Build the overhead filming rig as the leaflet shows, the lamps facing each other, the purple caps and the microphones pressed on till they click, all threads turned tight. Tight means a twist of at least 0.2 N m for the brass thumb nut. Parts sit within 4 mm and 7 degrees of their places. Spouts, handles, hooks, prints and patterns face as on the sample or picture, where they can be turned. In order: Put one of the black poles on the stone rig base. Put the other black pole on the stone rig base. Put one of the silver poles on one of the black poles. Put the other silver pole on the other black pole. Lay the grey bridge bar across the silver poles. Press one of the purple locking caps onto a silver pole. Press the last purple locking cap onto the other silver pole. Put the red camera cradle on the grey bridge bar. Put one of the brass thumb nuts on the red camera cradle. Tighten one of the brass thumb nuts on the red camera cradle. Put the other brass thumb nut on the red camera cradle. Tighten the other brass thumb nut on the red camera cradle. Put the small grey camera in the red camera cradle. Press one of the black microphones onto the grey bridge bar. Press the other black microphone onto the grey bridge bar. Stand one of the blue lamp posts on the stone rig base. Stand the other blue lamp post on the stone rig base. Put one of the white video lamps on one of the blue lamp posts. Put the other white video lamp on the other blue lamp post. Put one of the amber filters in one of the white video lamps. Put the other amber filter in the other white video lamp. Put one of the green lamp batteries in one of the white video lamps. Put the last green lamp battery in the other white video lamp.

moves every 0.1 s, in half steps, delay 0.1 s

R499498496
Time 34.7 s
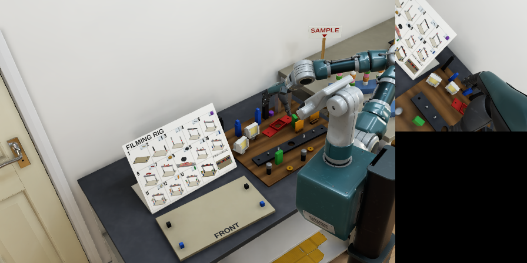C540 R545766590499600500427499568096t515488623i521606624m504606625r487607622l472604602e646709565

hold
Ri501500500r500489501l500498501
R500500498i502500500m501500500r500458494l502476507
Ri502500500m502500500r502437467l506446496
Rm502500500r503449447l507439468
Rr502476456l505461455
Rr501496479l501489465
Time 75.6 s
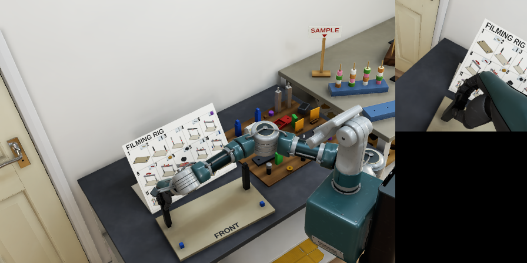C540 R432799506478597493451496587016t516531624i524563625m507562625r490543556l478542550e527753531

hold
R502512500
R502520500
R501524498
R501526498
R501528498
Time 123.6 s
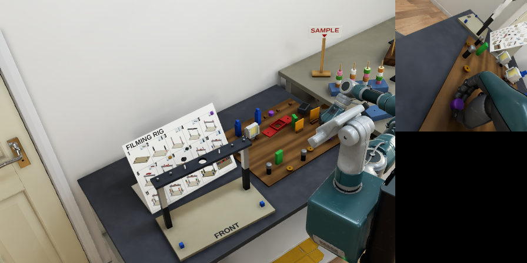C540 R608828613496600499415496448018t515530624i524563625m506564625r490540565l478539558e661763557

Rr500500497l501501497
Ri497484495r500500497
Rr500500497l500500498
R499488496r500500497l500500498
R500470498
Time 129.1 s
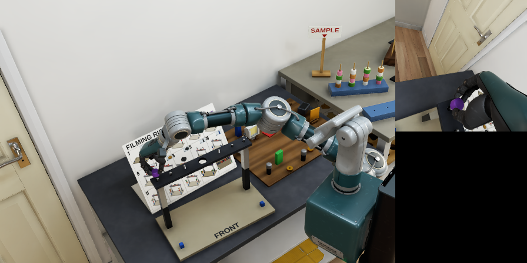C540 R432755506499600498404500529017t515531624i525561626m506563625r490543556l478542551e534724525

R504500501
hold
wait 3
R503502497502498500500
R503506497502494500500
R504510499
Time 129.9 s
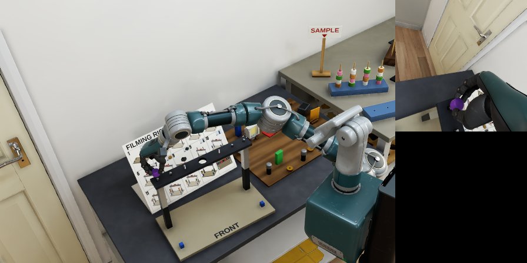C540 R432755506499600498404500529017t515530624i525561625m506563625r490543556l478542551e534724526

R502512500
R502510500
R501510498
R503510497
R503510497
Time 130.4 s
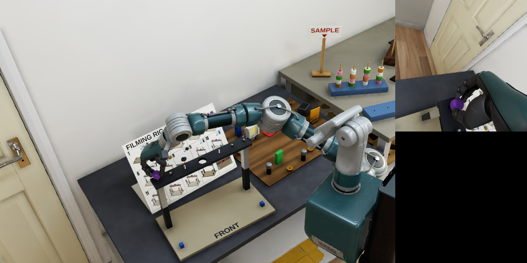C540 R432758506499600499404500527017t515530624i525561625m506563625r490543556l478542551e534725527

R502510500
R502510500
R502510500
R502508500
hold
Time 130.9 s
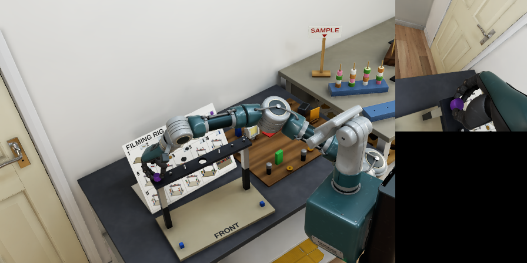C540 R432761506499600499404500527017t515530624i525561625m506563625r490543556l478542551e534726528

hold
hold
R501506498500504500500t505530487i496481492m500486493
R501512498500506500500t505533485i495479491m500484492
R501516498t505534485
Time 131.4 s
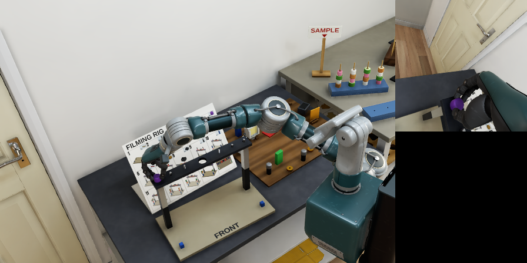C540 R432762506499600499404500528017t515530624i525561625m506563625r490543556l478542551e534726529

R501520498m499486493e496518507
R502526500i498480491m499486494e494522510
R502532500i499480492m499487495
Rt503535484i499481493m499485494
hold
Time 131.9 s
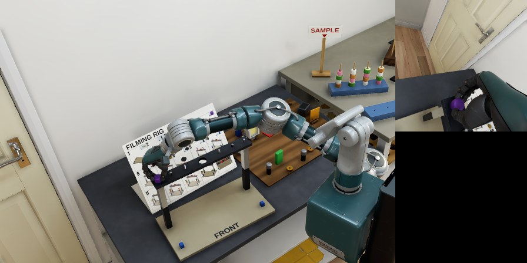C540 R433763506498600499404498529017t516530624i524561625m507562624r490543556l478542551e533728530

hold
hold
R499514496
R499504496t502527490i497486495m499489495
R500502498t501509498i499495499m500496499
R501502498t500499500i500501500m501500500
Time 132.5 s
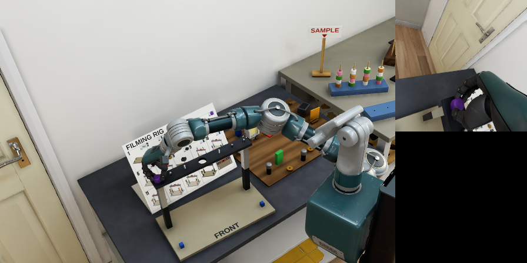C540 R432763506499600499404499529017t516530624i524562625m506562624r490543556l478542551e533728529

R503500497t500499500i500501500m501501500
Rt500499500i500502500m500502500
R503498497t500499500i500502500m500503500
R503494497t500496499i500507499m500506500r500499501l500499501
R504482499t499494500i500507500m500508501r500500503
R505470505500502500500t499496500m500505501r500499504l501498505
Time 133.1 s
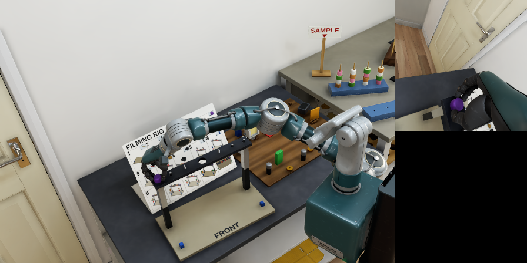C540 R432763506500600499404500529025t516526624i524566625m507566624r490543556l478542551e533728529

R518468523500508502500t499499500r500498507l501499504
R533476545500514502500t499498500i499503500m500502500l501499506
R551486576500518502500t500497500i499503500m500503500r500500503e545480559
R561494592500522500500r500500502l500499504e555482569
R569498599500522500500r500500502l500500502e563486573
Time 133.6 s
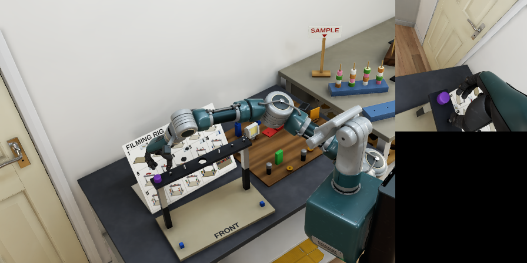C540 R438757515498600499407499537037t515521624i524573625m507573625r490541564l479539558e539724535

R571504598502522500500e564494571
R571510598502522500500e565500567
R570514594500522500500e566502560
R569518592500520500500e567506556
R571520592502520500500e568508552
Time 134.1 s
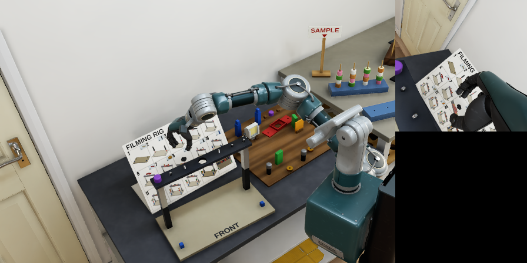C540 R455758540498600500416498554040t515519624i523574626m507574625r490541566l479539560e556722553

R571520592502520500500e567510548
R573522590500522500500e566512544
R573524590500520500500e566516542
R573526590501520498500e567520538
R572526588501520498500e565520532
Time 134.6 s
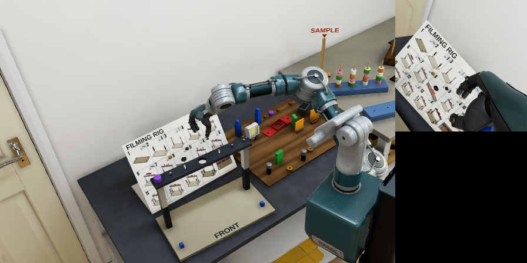C540 R473764564497600500427498568040t515519624i523574626m507574625r490541566l479539560e574724565

R572528588502520500500e564522528
R572528588500520500500e566522525
R572528588500520500500
R572530588502520500500
R572532588502520500500
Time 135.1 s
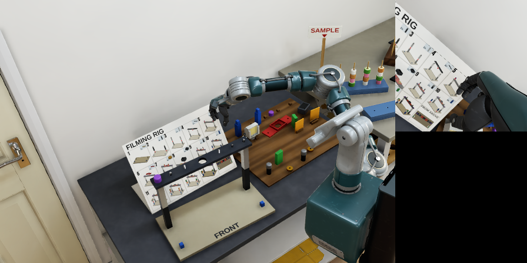C540 R491771587497600501440498580040t515519624i523574626m507574625r490541566l479539560e591730572

R572534586502520500500e555524514
R572534586500520500500e552522510
R570532586502518500500e547522507
R570536586502518500500
R570540586502518500500
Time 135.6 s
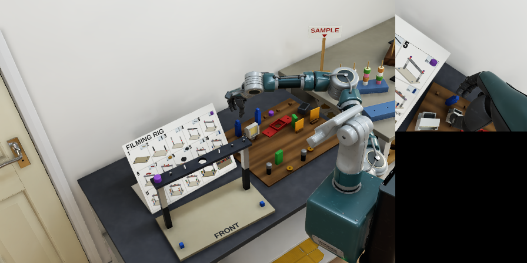C540 R509780610498600502455497589040t515519624i523574626m507574625r490541566l479539560e605736576

R569542584500520500500
R569544584500520500500e532524503
R567546583502518500500
R567550581502516500500
R566556579502516500500
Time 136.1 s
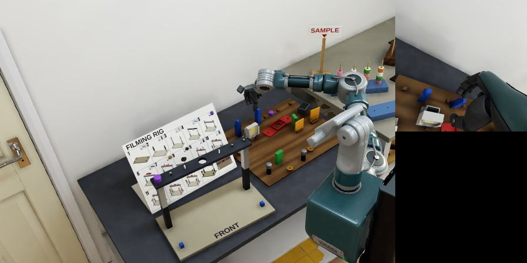C540 R526791633498600503470497595040t515519624i523574626m507574625r490541566l479539560e613743577

R564560579502518500500
R562562578502518500500e497526505
R559566574502518500500e491526504
R558568571502518500500e485532506
R549566560502518500500e479532505
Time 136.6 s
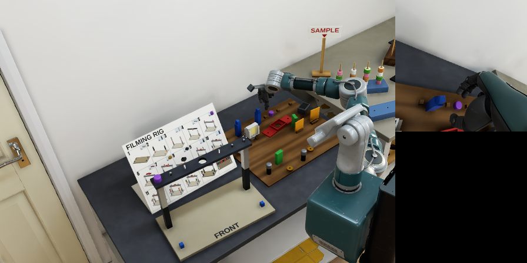C540 R542807653499600503484497599040t515519624i523574626m507574625r490541566l479539560e615750578

R538560547502518501500
R521546526502514501500
R510534508502508500500
R502516500502504500500
hold
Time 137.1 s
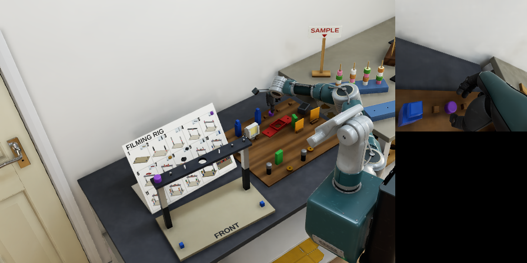C540 R551821664499600504497496600040t515519624i523574626m507574625r490541566l479539560e610756579

hold
hold
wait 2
R499496494
hold
hold
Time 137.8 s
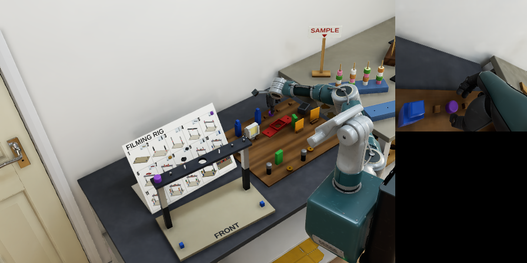C540 R550822664499600504498496600040t515519624i523574626m507574625r490541566l479539560e610756579

R501498496
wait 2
R501512496t500501500i500499500m500499500
R501524496t500503500i500497500m500497500
R499530496t500508500i500491500m500492500
R499522496t500511500i500488500m500488500
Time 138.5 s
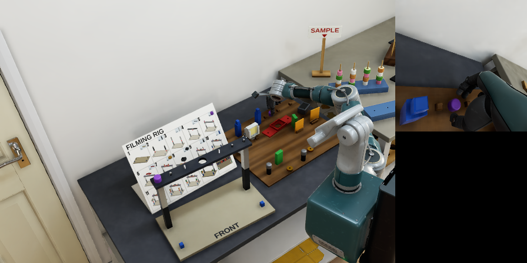C540 R551825664499600504498496600036t515521624i523572626m507572625r490541566l479539560e610758579

R499512496t500511500i500487500m500488500
Rt500510500i500494500m500495500
Rt500504499i500498499m499498499
Rt501515495i499494497m499494496r500500498l500500498
Rt503524490i498488495m499488494r500500497l501500497
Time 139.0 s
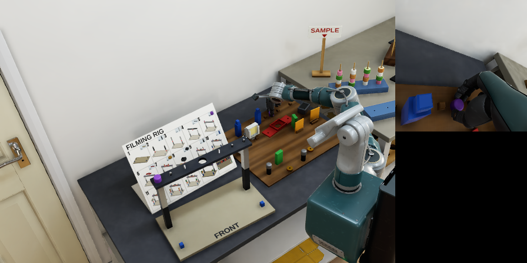C540 R550827664499600504498496600020t515528625i524563626m506564626r490541566l479539560e609759579

Rt503527489i498486495m499487494
R501498496t503527490i497485495m499486494r500500497l501501497
Ri497485495r500500497
Rt502526490l500500498
R500488498r500500497l500500498
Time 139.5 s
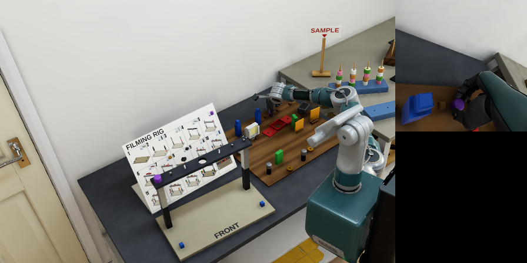C540 R550827663499600504498496600017t516530624i524562625m505562625r490541561l479540555e610759579

R500470498
R498458492500496500500r500501497l500501498
R498458484500492500500
R495456468500488500500e526478496
R489442447500486500500r499501499l500501498e537468493
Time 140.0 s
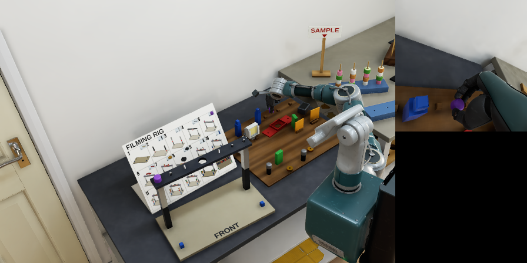C540 R550820662499600504494496600017t515530624i524562626m505562625r491541557l479541552e612757579

R482430426500484500500
R480426416500484500500
R479426412500484500500
R477426413500484500500
R477428411500482500500
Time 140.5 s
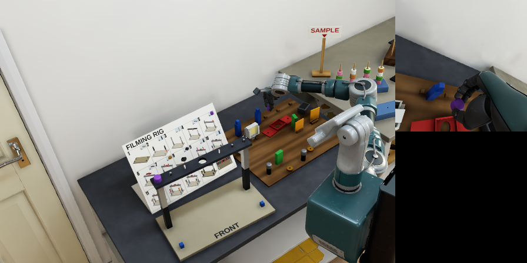C540 R546803644498600505481495598017t515530624i524562626m505562625r490542557l478542551e623750576

R476430409498480500500
R474432408498476499500
R471434406498472499500e518478490
R471436404500470500500
R471436404500468500500
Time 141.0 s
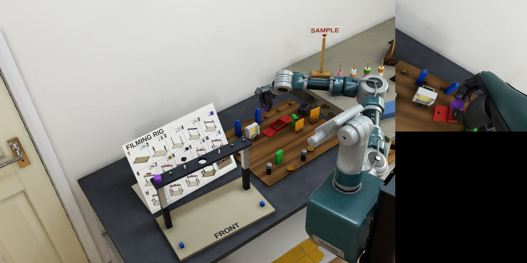C540 R539786621498600504461495592017t515530624i524562626m505562625r490542557l478542551e630746574

R471438404500466500500
R469440405498464500500
R469442405498464500500t501527490i498485494m501487495r500501499
R467442403500464500500e493476497
R466444401500464500500e487472497
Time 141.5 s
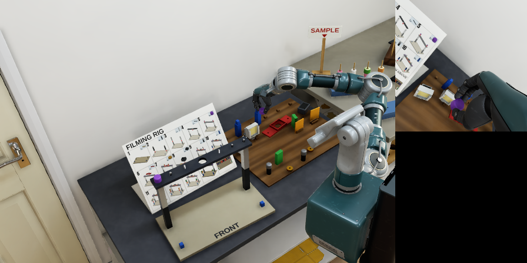C540 R532771597496600504436495577017t515530624i524561625m506563625r490543556l478542551e631741573

R464446402500464500500e483472498
R462450402498466500500e477474499
R460454401498468500500e469470499
R458458401500470500500e465466498
R456462400500470500500t505527490
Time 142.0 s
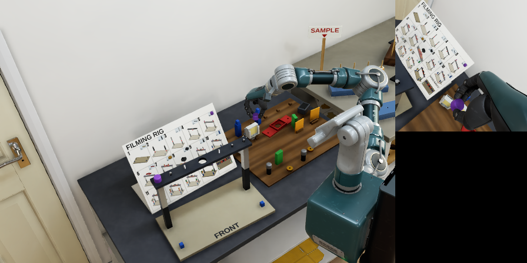C540 R522759573495600503416495554017t513530624i525560625m507563626r490543556l478542551e626734572

R454468400500472500500
R454472400498474500500
R459480413498476500500
R468490434498480500500e466480496
R480504460500486502500
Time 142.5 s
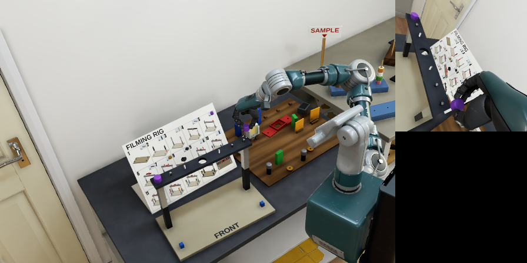C540 R512752550495600502406495534017t514530624i525561625m507563626r490543556l478542551e613725571

R491518481
R498520492
Rt506527490m499486494
hold
hold
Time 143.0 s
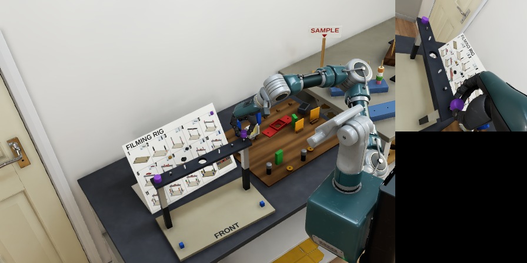C540 R510755546494600501405494530017t515530624i525561625m506563626r490543556l478542551e610725571

R500500498
R500504500497500497500
R498508500
R498510499497502497500
R499510496
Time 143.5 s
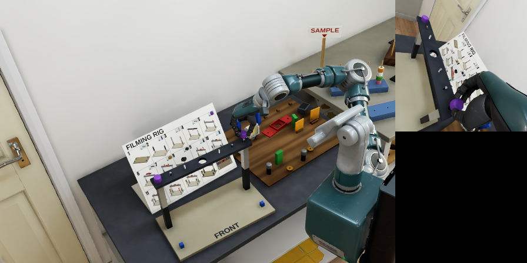C540 R510756547496600500405496530017t517529624i525561625m506562625r490543556l478542551e610725571

R499510496
R500510498
R500510498
R501510498t502528489i496485494
R501510496
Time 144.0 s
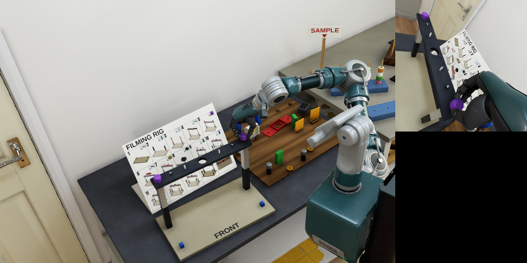C540 R509759547496600500405497531017t517529624i525561625m506562625r490543556l478542551e610726572

R499510496
R499510496
R500510498
R501506498
hold
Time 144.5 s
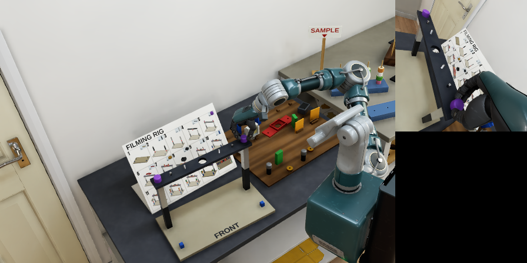C540 R509762547496600499405497531017t516529624i523561625m506562625r490543556l478542551e610727572

hold
hold
R501506496t502533485i498482493m499485492
R501512496500498500500t502535484m499484492
R501518498
R501520498i497481493
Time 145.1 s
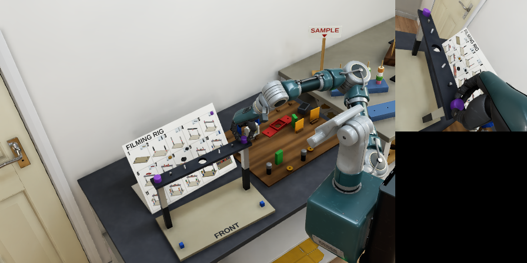C540 R510763546496600500405496530016t516530624i524561625m505562625r490543556l478542551e610728573

R501524498m500484492
R500528498
R499528496500500498500
hold
hold
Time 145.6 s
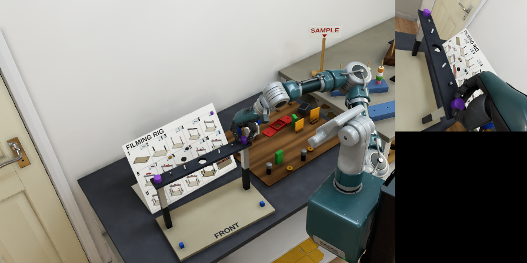C540 R510763547494600500405495530016t516530624i524561625m505562624r490543556l478542551e610729573

hold
R501514498
R501502498t502526490i497486495m500487495e505494497
R500500498t501509498i499495499m500495499
R500500498t500499500i500501500m500500499
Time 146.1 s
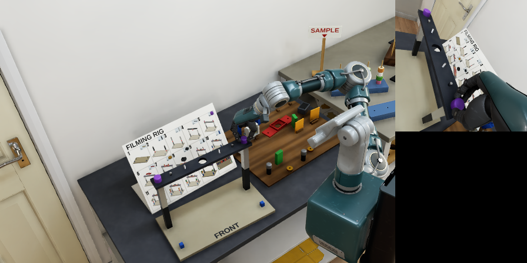C540 R510763547495600500405496530016t516530624i524562626m505562625r490543556l478542551e610728573

R501500496t500499500i500501500m500501500
R501498496t500499500i500502500m500502500
Rt500499500i500502500m500502500
R500494498t500495500i500507500m500506500r500499501l500499501
R500484498t499494500i500507500m501508500r500499502
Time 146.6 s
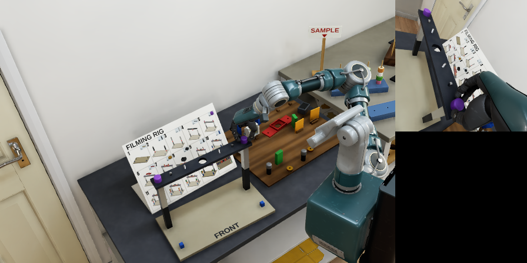C540 R510763547496600499405496530023t516527624i524565626m505565625r490543556l478542551e610727572

R502472500500502500500t499496500m501505500r500498506l500499504
R508474517500504500500r500499504l501499503
R514484540500506500500t500498500i499502499m501502500l501499506
R521498571500510500500t500493500i499508499m500507500r500498503
R527508588502510500500t500487501i500513500m500513501r500498503l500499504
